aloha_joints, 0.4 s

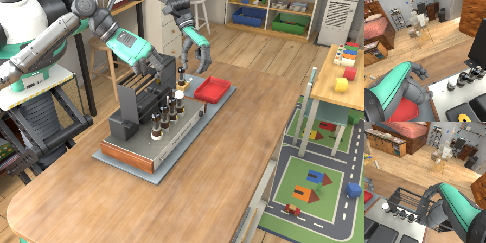R joints 90 22 -60 99 -120 84 -111, 527 66 314, -4 37 -93, 99 12 1, 50, tips 14 13 124, 23 78 125, 6 78 125, -10 42 56, -22 42 51. L joints 130 92 -119 117 86 -50 41, 494 326 199, 5 -38 -93, -99 -11 -1, 40, tips 15 -20 124, 24 -74 125, 6 -74 126, -10 -40 66, -22 -39 59. Torso joints 241. Base. Camera 1071 -517 738, -48 64 -60, 81 59 0
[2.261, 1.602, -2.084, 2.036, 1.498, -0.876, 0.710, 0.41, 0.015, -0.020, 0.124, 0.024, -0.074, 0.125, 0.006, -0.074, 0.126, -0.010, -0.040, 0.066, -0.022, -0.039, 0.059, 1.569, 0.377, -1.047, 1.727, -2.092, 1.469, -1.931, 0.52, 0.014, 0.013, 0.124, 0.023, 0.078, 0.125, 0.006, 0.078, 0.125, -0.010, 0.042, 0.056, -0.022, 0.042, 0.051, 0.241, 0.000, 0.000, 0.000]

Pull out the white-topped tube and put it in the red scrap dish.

[2.226, 1.312, -2.069, 2.136, 1.182, -1.057, 1.093, 0.41, 0.015, -0.019, 0.124, 0.024, -0.074, 0.125, 0.006, -0.074, 0.126, -0.010, -0.040, 0.066, -0.021, -0.039, 0.058, 1.502, 0.635, -0.953, 1.816, -1.971, 1.438, -2.094, 0.37, 0.017, 0.041, 0.118, 0.022, 0.066, 0.123, 0.006, 0.066, 0.122, -0.010, 0.042, 0.056, -0.022, 0.042, 0.051, 0.241, 0.000, 0.000, 0.000]
